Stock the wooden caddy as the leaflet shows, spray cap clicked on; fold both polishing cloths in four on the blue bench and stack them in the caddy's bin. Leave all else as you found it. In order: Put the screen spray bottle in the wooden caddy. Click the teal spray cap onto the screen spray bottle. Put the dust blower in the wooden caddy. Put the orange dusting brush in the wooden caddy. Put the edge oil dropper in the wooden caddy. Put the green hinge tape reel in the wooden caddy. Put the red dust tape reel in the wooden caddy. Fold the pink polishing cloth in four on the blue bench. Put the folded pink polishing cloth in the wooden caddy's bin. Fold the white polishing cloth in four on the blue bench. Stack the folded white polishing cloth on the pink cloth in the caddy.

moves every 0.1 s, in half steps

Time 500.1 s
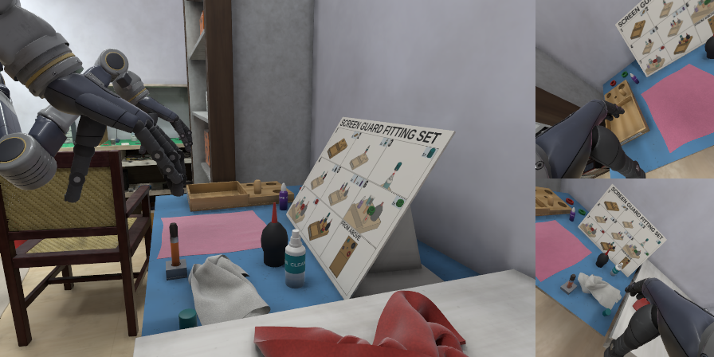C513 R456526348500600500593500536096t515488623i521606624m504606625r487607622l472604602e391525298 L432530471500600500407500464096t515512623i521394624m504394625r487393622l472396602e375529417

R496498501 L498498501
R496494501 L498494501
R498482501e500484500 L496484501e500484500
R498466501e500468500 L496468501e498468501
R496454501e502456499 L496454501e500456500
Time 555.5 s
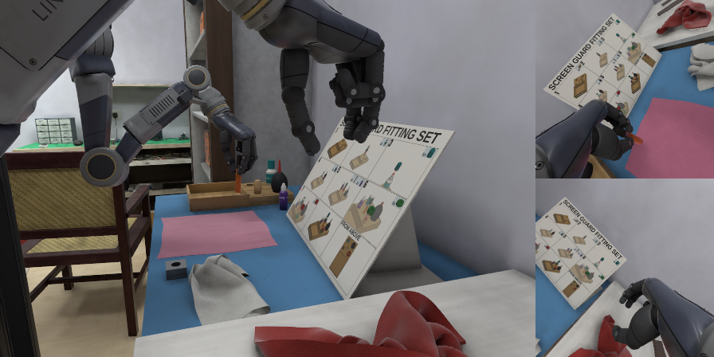C513 R518508335518598509587480544040t515519624i524574625m506574625r490540566l479539559e433516302 L482540455500600499406500533005t515463624i524443625m506443625r490457556l478458551e406537441

L528488619502460499500e572478482
L526490620502458499500e572476495
L524492621502458499500e568476507
L521498619502458499500e564476514
L519506620502456499500e558476521
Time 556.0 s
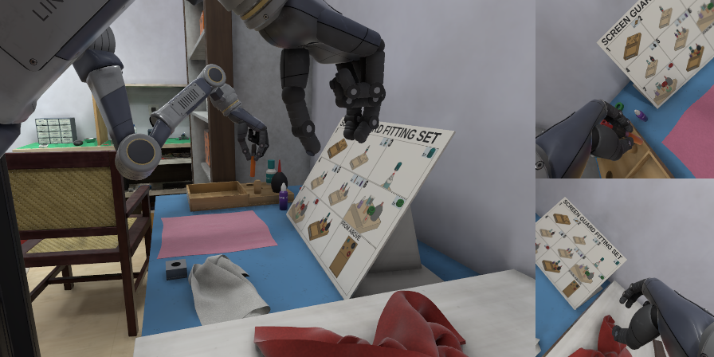C513 R518508335518598509587480544040t515519624i524574625m506574625r490540566l479539559e433516302 L490538488500600499400500494005t515463624i524443625m506443625r490457556l478458551e426530441

L516518617502456499500e544480523
L512534610502456499500e529486522
L507548584502462499500
L505552547502472499500
L500540519502482499500
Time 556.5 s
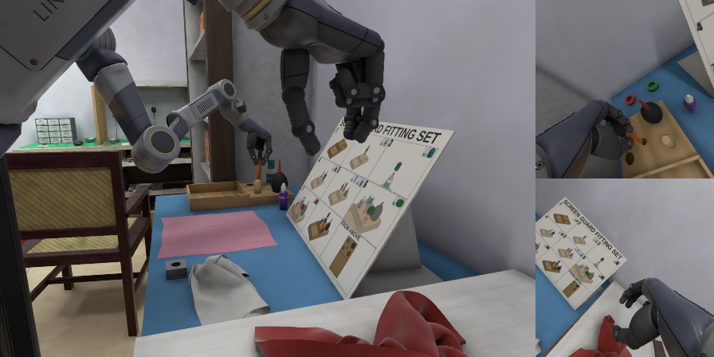C513 R518508335518598509587480544040t515519624i524574625m506574625r490540566l479539559e433516302 L493548513499600499409499458005t515463624i524443625m506443625r490457556l478458551e433528446

L499518503
hold
L500500500
L500500500502500499500
hold
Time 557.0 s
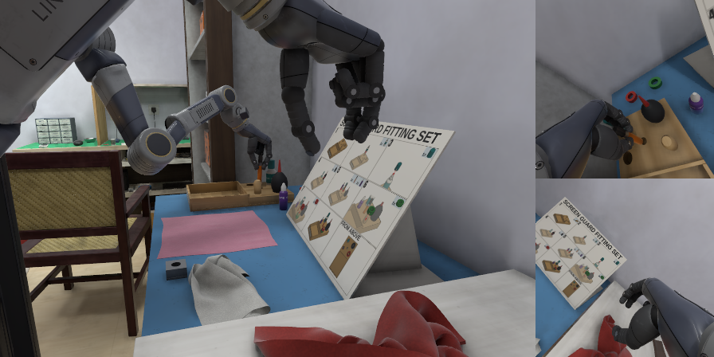C513 R518508335518598509587480544040t515519624i524574625m506574625r490540566l479539559e433516302 L493550514500600500410500455005t515463624i524443625m506443625r490457556l478458551e431529445

hold
hold
L500504500
L501508497
L501510497
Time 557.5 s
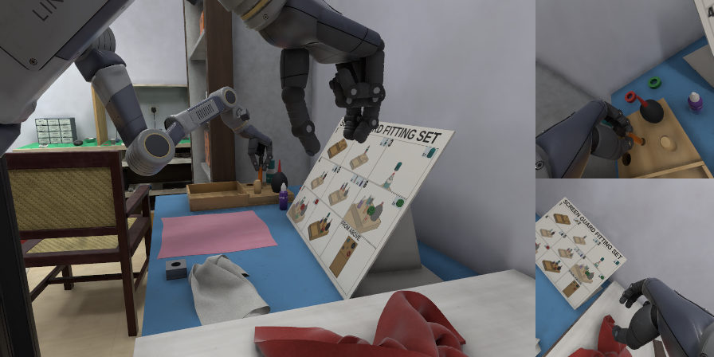C513 R518508335518598509587480544040t515519624i524574625m506574625r490540566l479539559e433516302 L494551513500600501410500455005t515463624i524443625m506443625r490457556l478458551e430529445

L500508500
L498510501
L498510501
L498510501t500490497i498506498
L498510501
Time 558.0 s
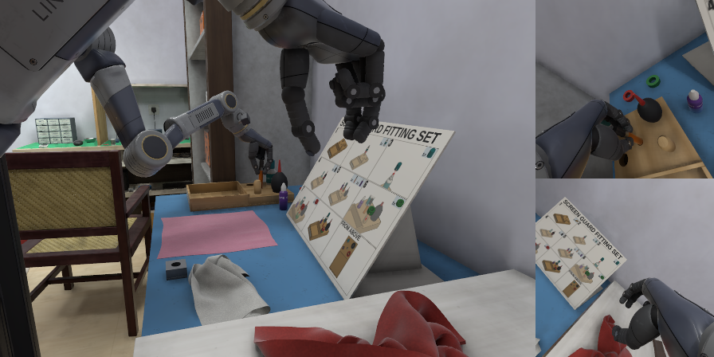C513 R518508335518598509587480544040t515519624i524574625m506574625r490540566l479539559e433516302 L494554513500600500410500455006t515463624i524443625m506443625r490457556l478458551e429530445

L498510501
L498510501
L498510501
L496510501
L496510501
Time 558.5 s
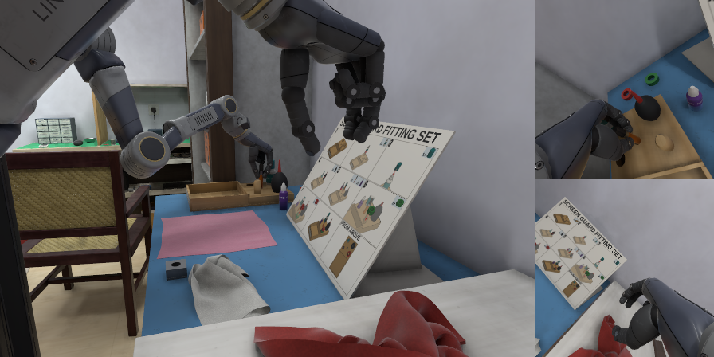C513 R518508335518598509587480544040t515519624i524574625m506574625r490540566l479539559e433516302 L494557513500600501411500455006t515463624i523443625m506443625r490457556l478458551e427531445

L498510501
L498510501
L498510501
hold
hold
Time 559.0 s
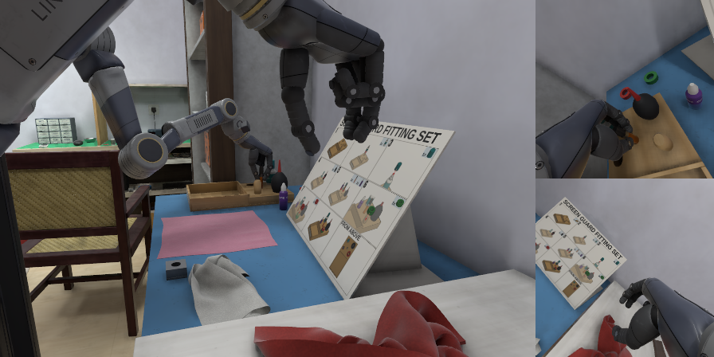C513 R518508335518598509587480544040t515519624i524574625m506574625r490540566l479539559e433516302 L494559513500600501410500455006t515463624i523443625m506443625r490457556l478458551e426531445

hold
Lt501492497i499504498m500504498
Lt500497499i500501499m500501499
Lt500501500i500499500m500499500
Lt500502500i500498500m500498500
Lt500503500i500497500m500497500
Lt500504500i500496500m500496500
Lt500505500i500495500m500495500r500502504l501502502
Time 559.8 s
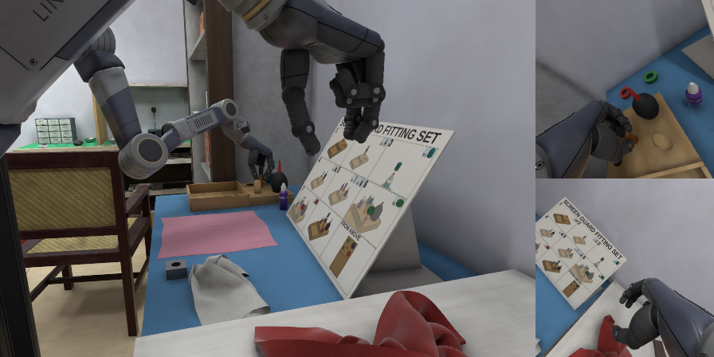C513 R518508335518598509587480544040t515519624i524574625m506574625r490540566l479539559e433516302 L494560513500600500410500455013t515467624i523440625m506439625r490457556l478458551e426531445

Lr500501503l500501503
Lr500502507l501502506
Lr500500504l500501504
L498496501t500504500i500495500m501495500r500500504
L498474501t500508500i500492500m501492500r500500502l500500502
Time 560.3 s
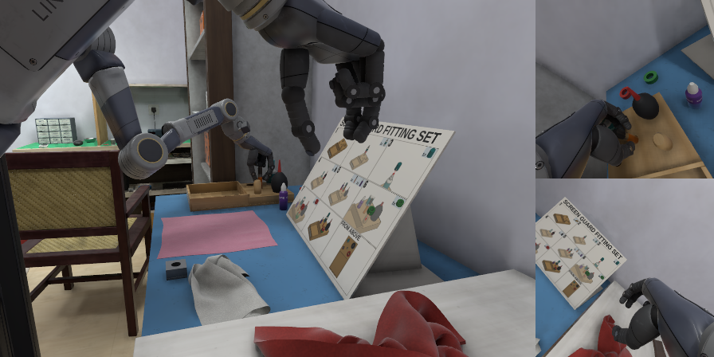C513 R518508335518598509587480544040t515519624i524574625m506574625r490540566l479539559e433516302 L494560513500600501410500455020t515471624i523436625m506436625r490459563l478461557e426531445

L498446501499498498500r500500502e530484496
L500420500499492498500r500500502e546472493
L505400496498488501500r500500502l501500501
L516394484498486501500r500501501l501500501
L528402470500486500500r500501501
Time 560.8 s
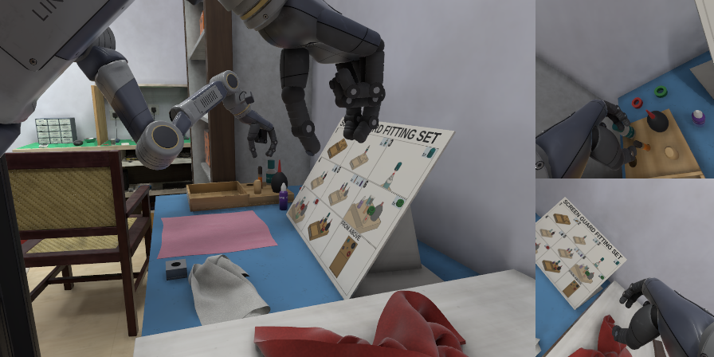C513 R518508335518598509587480544040t515519624i524574625m506574625r490540566l479539559e433516302 L496537511500600500414500448036t515479624i523428625m507428625r490459566l479461559e438524443

L544442443500488500500l500500501
L555488420500490500500
L552526409500492500500e473506452
L537550409500492500500
L524570422
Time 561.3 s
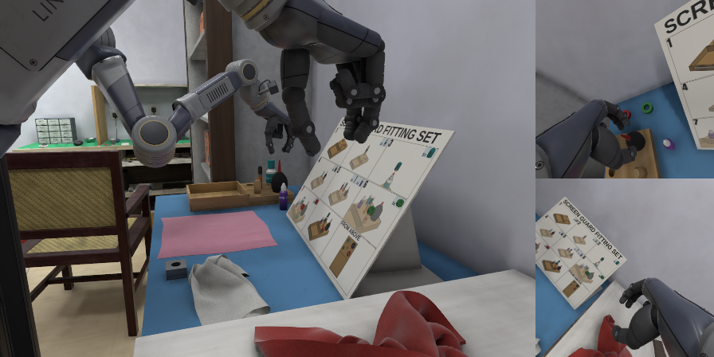C513 R518508335518598509587480544040t515519624i524574625m506574625r490540566l479539559e433516302 L509535490500600500420500440036t515479624i523428625m507428625r490460566l479461560e435522433

L514580441
L504572467
L500554487498502501500
L499530496
hold
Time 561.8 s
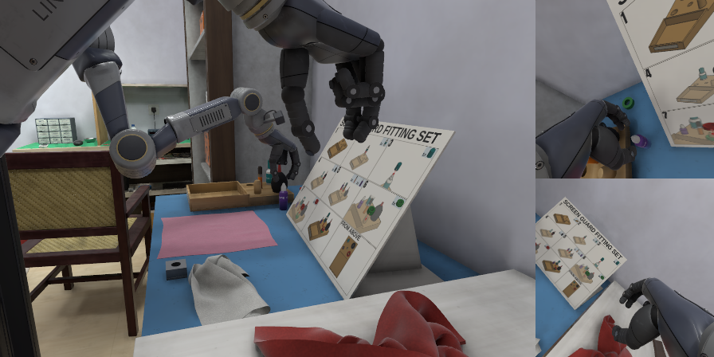C513 R518508335518598509587480544040t515519624i524574625m506574625r490540566l479539559e433516302 L511552481500600500420500440036t515479624i523428625m507428625r490460566l479461560e425528433

hold
hold
L498514501
L499532503
L496544501
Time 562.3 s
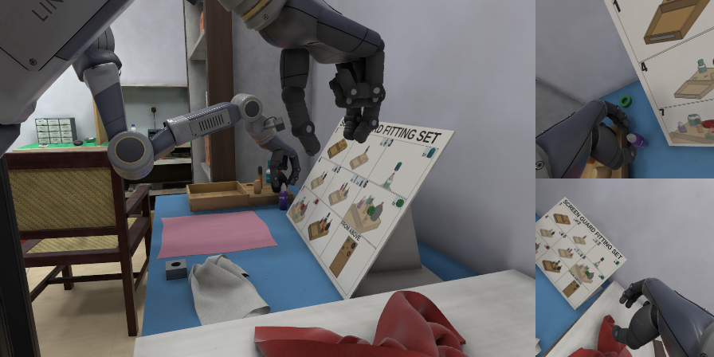C513 R518508335518598509587480544040t515519624i524574625m506574625r490540566l479539559e433516302 L511555481500600500420499441036t515479624i523428625m507428625r490460566l479461560e424529433

L496546501e482510502
L498542501e485506501
L498532501e489506504
L496518501e492504503
hold
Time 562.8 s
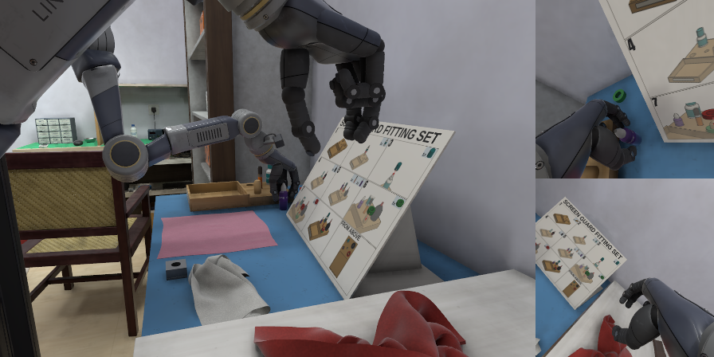C513 R518508335518598509587480544040t515519624i524574625m506574625r490540566l479539559e433516302 L511565481500600500420500441036t515479624i523428625m507428625r490460566l479461560e420531434

L498498501
Lt500496500i500503500m500504500
Lt500488500i500510500m500512500
Li500511500
Lt501498500i500500501m500501500
Lt501494498i500501499m499501498r500500498l500500499
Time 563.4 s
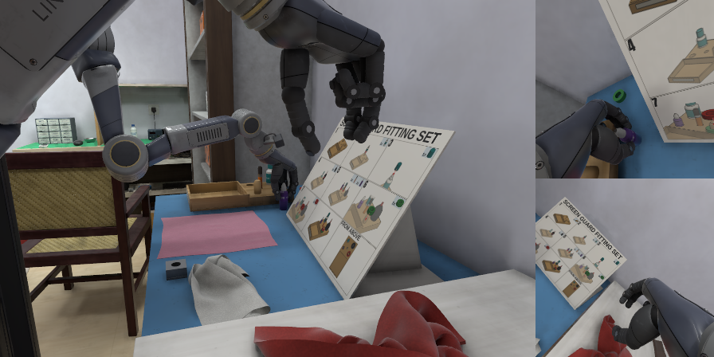C513 R518508335518598509587480544040t515519624i524574625m506574625r490540566l479539559e433516302 L511565481500600500420500441020t515471625i524436626m507437626r490460566l479461560e420531434

Lt501489497i499503499m499504498r500500497l501500497
Lt501487497i499507498m499507498
Lt501489497r500500497
Li499507498m500506498r500500497l500500498
Lt501489497l500500498
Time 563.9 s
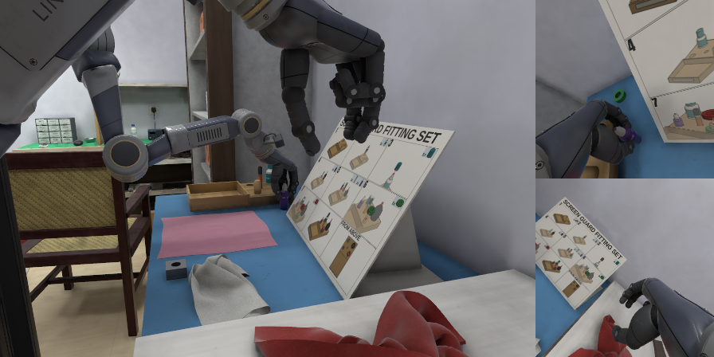C513 R518508335518598509587480544040t515519624i524574625m506574625r490540566l479539559e433516302 L511565481500600500420500441017t515468624i523435625m506437625r490460562l479461556e420531434

Lr500500497l500500498
L498494501t501488496m500506498r500500497l500499498
L496474501l500499498
L489450506r500499497l500499498
L469428515l500499498
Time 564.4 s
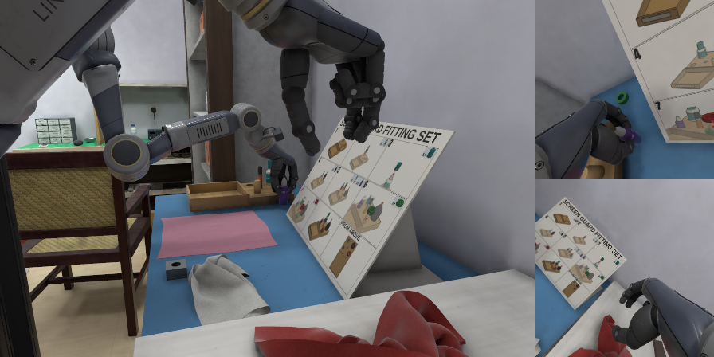C513 R518508335518598509587480544040t515519624i524574625m506574625r490540566l479539559e433516302 L510560481500600500420500441017t515468624i523436625m506437625r490460558l479459553e422531434

L446418527
L428428543
L419446561500500500500t500488497r499498499l500499499e498506513
L421462579e506504519
L431476591e519498525
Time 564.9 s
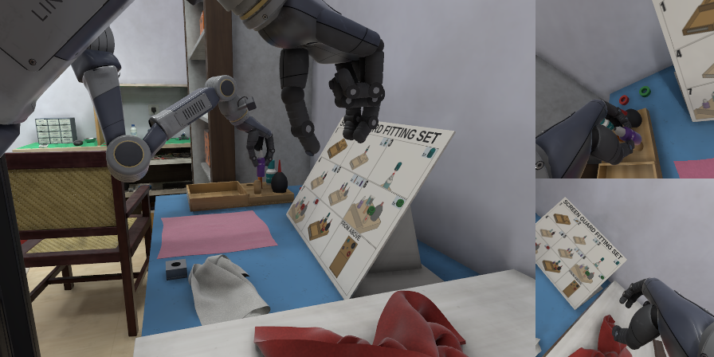C513 R518508335518598509587480544040t515519624i524574625m506574625r490540566l479539559e433516302 L492543495501600500420501441017t515468624i523436625m506437625r490458556l478458551e421532437

L445492601e532494533
L462508606e541490539
L483532599e534492539
L497552585e522496535
L501556554502500499500e503502522
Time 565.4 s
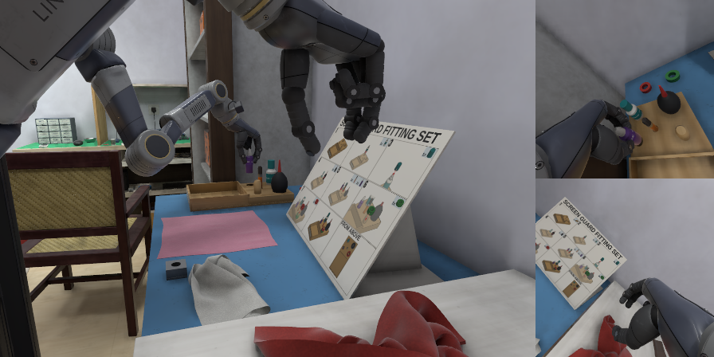C513 R518508335518598509587480544040t515519624i524574625m506574625r490540566l479539559e433516302 L484548521500600499419499441017t515468624i523436625m506437625r490458556l478458551e430530447

L502548525e487508506
L500528506e487506500
Le496502499
hold
L498500501
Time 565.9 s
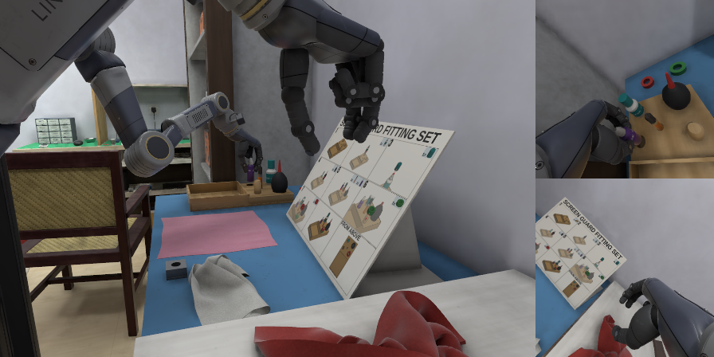C513 R518508335518598509587480544040t515519624i524574625m506574625r490540566l479539559e433516302 L485555524500600500419500441017t515468624i523436625m506437625r490458556l478458551e428531448

hold
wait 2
L497502499
L496506499
L496508499
L496510499
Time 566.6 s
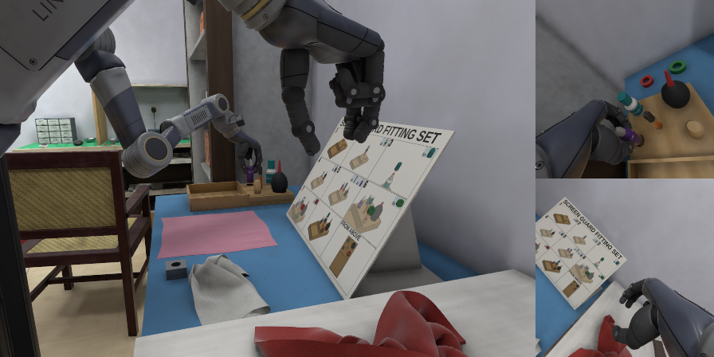C513 R518508335518598509587480544040t515519624i524574625m506574625r490540566l479539559e433516302 L484556524500600500419500441017t515468624i523436625m506437625r490458556l478458551e427531448

L496510499
L497510499
L498510501
L498510501
L498510501
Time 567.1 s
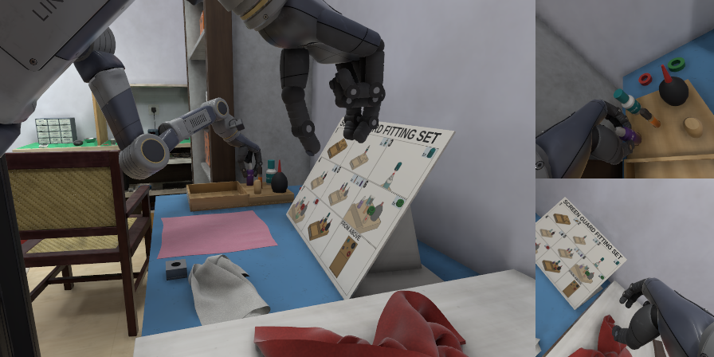C513 R518508335518598509587480544040t515519624i524574625m506574625r490540566l479539559e433516302 L484559524500600500419500441017t515468624i523436625m506437625r490458556l478458551e425532447

L498510501
L498510501
L498510501
L498510501
L498510501
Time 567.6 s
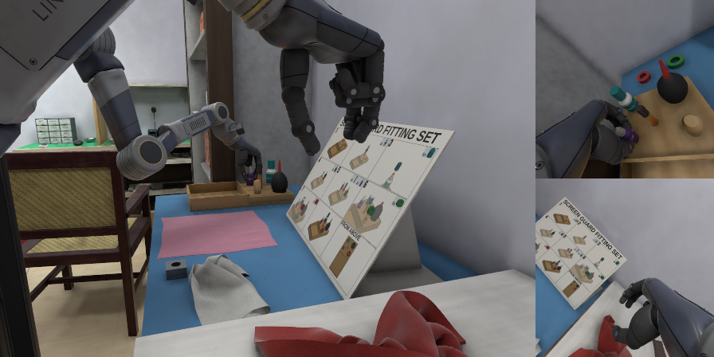C513 R518508335518598509587480544040t515519624i524574625m506574625r490540566l479539559e433516302 L484562524500600500419500441017t515468624i523436625m506437625r490458556l478458551e424533447

L498510501
L498510501
L498508501
hold
hold
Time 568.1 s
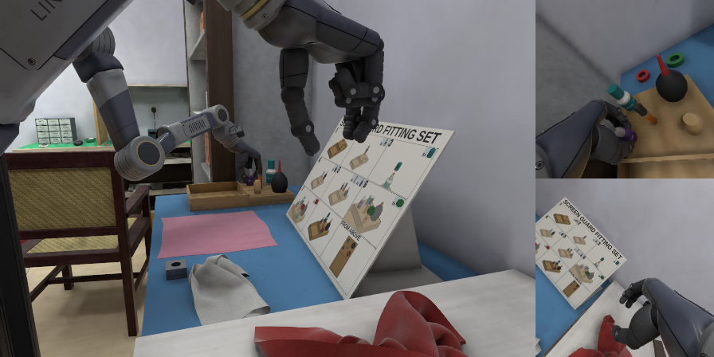C513 R517508335518598509587480544040t515519624i524574625m506574625r490540566l479539559e433516302 L484564524501600500420501441017t515468624i523436625m506438625r490458556l478458551e423533447

hold
L499500503500500500500
hold
hold
hold
L498500501
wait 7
Lt501490497i500504499
Lt500496499i500502500m500502499
Lt500501500i500499500m500499500
Lt500502500i500498500m500498500
Lt500503500i500497500m500497500
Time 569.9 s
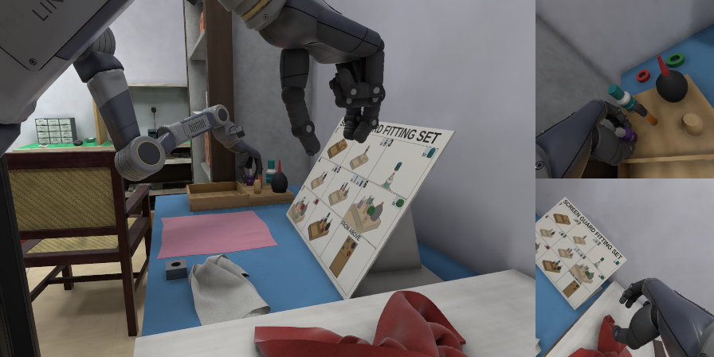C513 R518508335518598509587480544040t515519624i524574625m506574625r490540566l479539559e433516302 L485563524500600501420501441021t515471624i524434625m506436625r490458556l478458551e423533447

Lt500504500i500496500m500496500
Li500498500
Lt500503500m500497500r500502503l500500502
L498496501r500502506l501502505
L496478501i500499500r500502506l501504505
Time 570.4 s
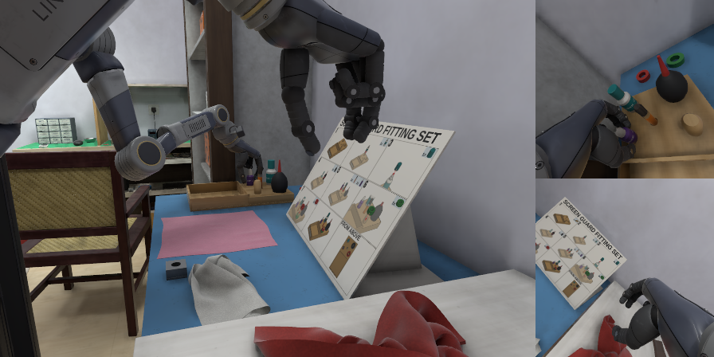C513 R518508335518598509587480544040t515519624i524574625m506574625r490540566l479539559e433516302 L484563524500600500419501441028t514475624i524432625m506431625r490460560l478459554e423533447

L496454499500502500500t501504500i500497500m500497500r500500503l501502505
L501430496501516502500t501512500i500488500m500488500r500500502l500500503
L507410489503530503500t500514500i500486500m500486500r500500502l500500503
L525406473508540504500t500511500
L543414454509546503500r500500502e551468506
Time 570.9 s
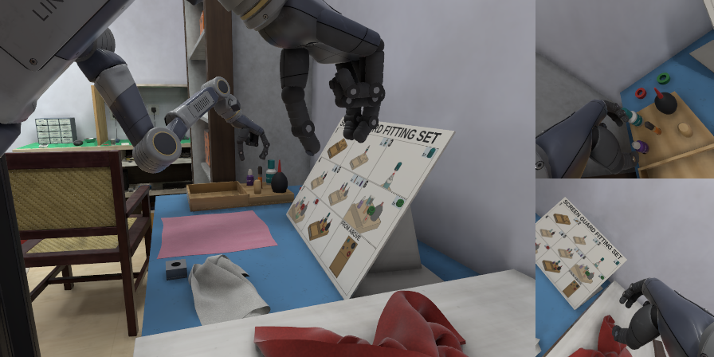C513 R518508335518598509587480544040t515519624i524574625m506574625r490540566l479539559e433516302 L489541519499600505407501462056t515489624i524418625m506417625r490460564l478461559e432529451

L564436438509546503500r500500502
L583462432509546503500
L593484437509544503500
L599498443511540501500
L603514455510536499500
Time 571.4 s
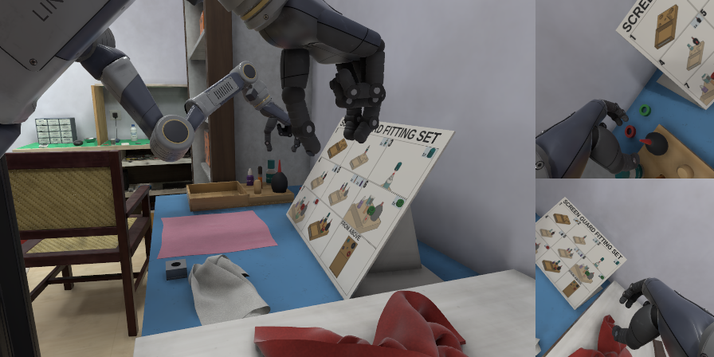C513 R518508335518598509587480544040t515519624i524574625m506574625r490540566l479539559e433516302 L514535503500599516400500503058t515490624i524417625m506417625r490460566l478461559e442522450

L603528467509534497500e532472506
L601544485509532497500
L592560498509528497500
L570580508507516496500
L546594512504506494500
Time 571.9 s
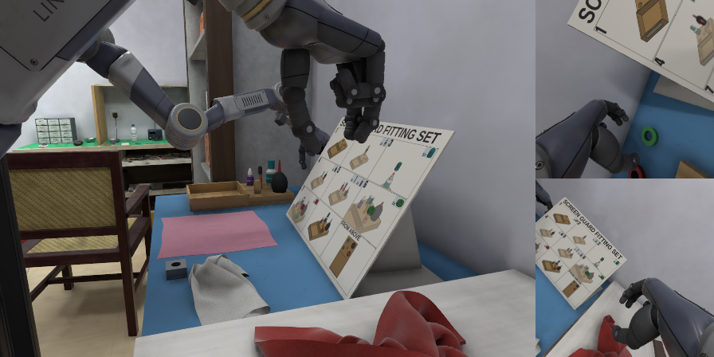C513 R518508335518598509587480544040t515519624i524574625m506574625r490540566l479539559e433516302 L538551501505597523404499526058t515490624i524417625m506417625r490460566l478461559e449515455

L522584509503498495500
L506562506501494497500
L499534503
L498512501499498498500
hold
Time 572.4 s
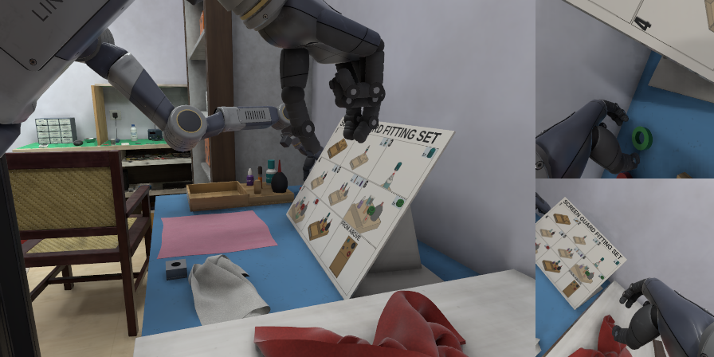C513 R518508335518598509587480544040t515519624i524574625m506574625r490540566l479539559e433516302 L540562501506597524403500524058t515490624i524417625m506417625r490460566l478461559e448516458

hold
hold
L497520503
L497542503
L497548503
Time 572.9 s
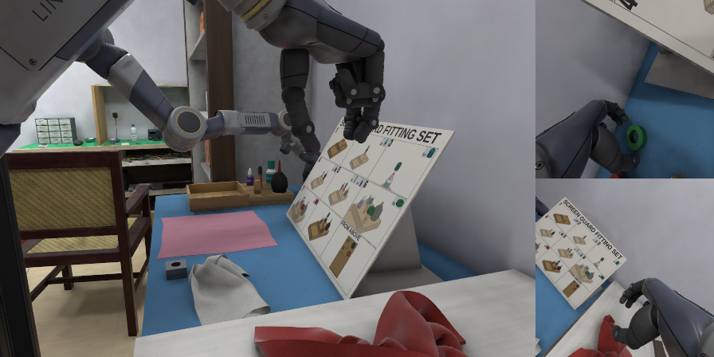C513 R518508335518598509587480544040t515519624i524574625m506574625r490540566l479539559e433516302 L540568502506597524403500524058t515490624i524417625m506417625r490460566l478461559e447517458

L497542503
L496526501
hold
hold
Lt500495500i500505500m500504500
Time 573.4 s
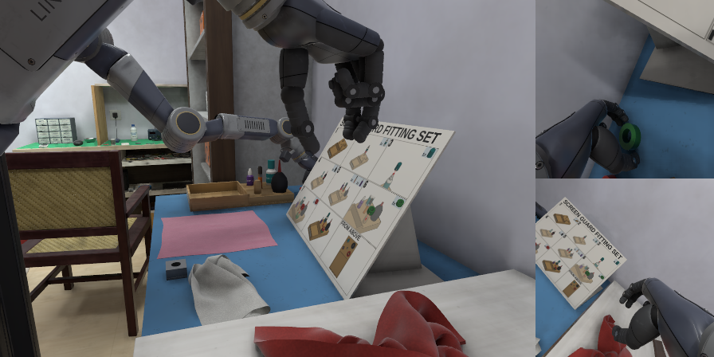C513 R518508335518598509587480544040t515519624i524574625m506574625r490540566l479539559e433516302 L540572502507597524403501524058t515490624i523417625m506417625r490460566l478461559e447517459

Lt500488500i500512500m500512500
Lt500498500i500501500m500502500
Lt500495500i500505500m500501500r500500499l501500499
Lt501489498i500508499m500503499r500500497l501499498
Lt501482497i500512499m500508498l501500497
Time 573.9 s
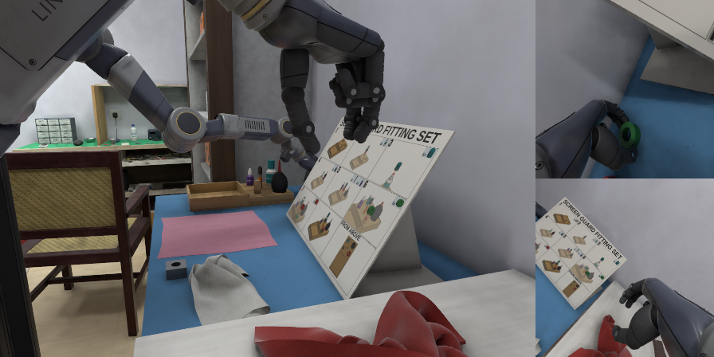C513 R518508335518598509587480544040t515519624i524574625m506574625r490540566l479539559e433516302 L541572502507597524403501524041t516478624i523421625m506424625r490460564l479461558e447517459

Lt501485497r500500497l501500497
Lt500487497i500512499m500508498r500500497l501500498
Ll501500498
Lm500509499r500500497l500500498
Ll500500498
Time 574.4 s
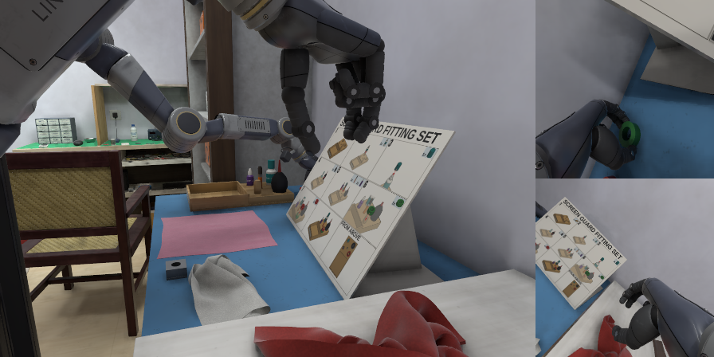C513 R518508335518598509587480544040t515519624i524574625m506574625r490540566l479539559e433516302 L541572502507597524403501524038t515477624i524423625m506425625r490460560l479461554e447517459

Lt501487497r500499497l500500498
hold
L492502503r500499498l500499498
L492478503501504502500e506494494
L490448501501508502500
L481412500500514500500t502485497i499509499m500507498r500499499l500499499
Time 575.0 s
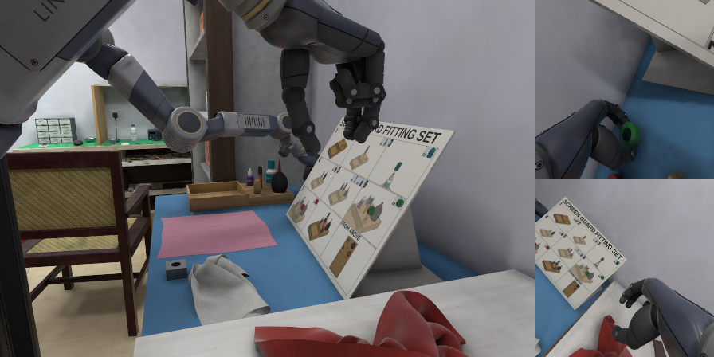C513 R518508335518598509587480545040t515519624i524574625m506574625r490540566l479539559e433516302 L540567502507597524404501527038t515478624i524424625m506426625r490459557l478460552e447517458

L466394501500520500500t502486497i499508499m500506498
L446392501498524501500t502485497m500507498r500498499l500499499
L426402500499524503500
L406422498499524503500e487512494
L393442496498524501500r499499500e481518494
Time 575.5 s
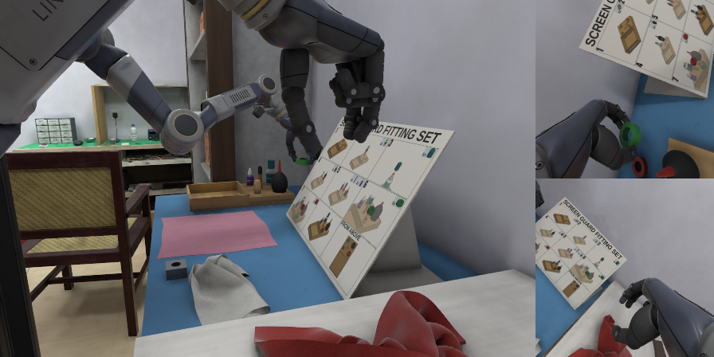C513 R518508335518598509587480544040t515519624i524574625m506574625r490540566l479539559e433516302 L524541501512597522411501546038t516478624i524424626m507426625r490457556l478458551e445519457

L384470493498524501500e467530496
L380500488499524503500e453540497
L391536488499524503500e441544494
L410560488499522503500
L442564492499518503500
